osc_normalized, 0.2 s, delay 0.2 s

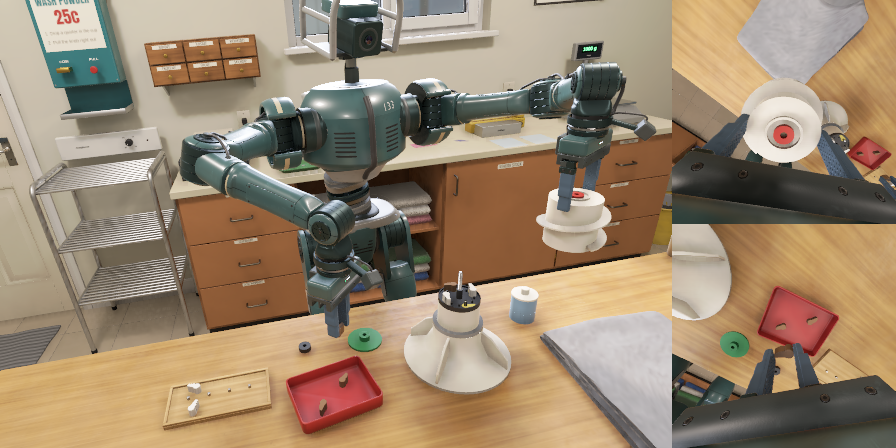R 531 -235 999, -2 -1 -100, 65 -76 0, 26. L 561 246 1170, 0 1 -100, 37 -93 -1, 93. Base. Camera 1155 -410 1508, -87 26 -43, 32 95 -7

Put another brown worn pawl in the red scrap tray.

[-0.012, -0.117, -0.182, 0.003, 0.002, 0.108, 0.56, 0.000, 0.000, 0.000, 0.000, 0.000, 0.000, -0.54, 0.000, 0.000, 0.000]
